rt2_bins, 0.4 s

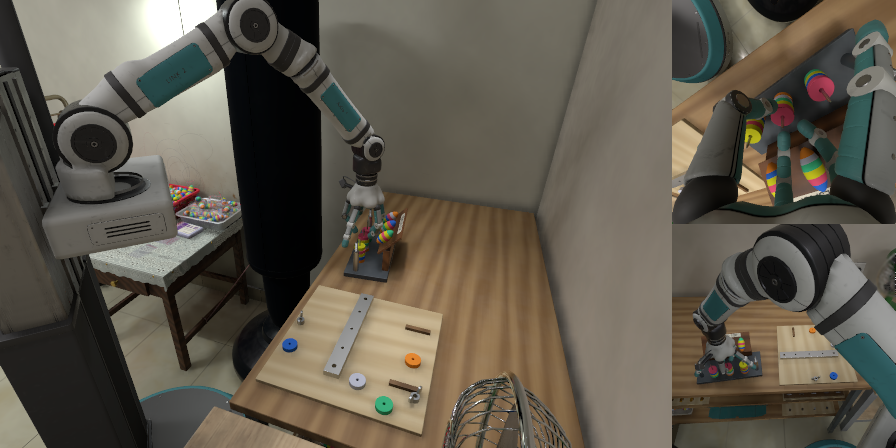R 662 35 82, 0 0 -100, 77 -64 0, 36, tips 0 -26 146, 103 -34 137, 15 21 147, -16 22 147, -103 -33 137. Camera 169 -811 612, 38 80 -46, 90 -43 1

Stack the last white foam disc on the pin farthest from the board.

0 110 96 165 128 128 138 185 128 126 129 129 128 127 128 129 128 126 130 128 125 127 126
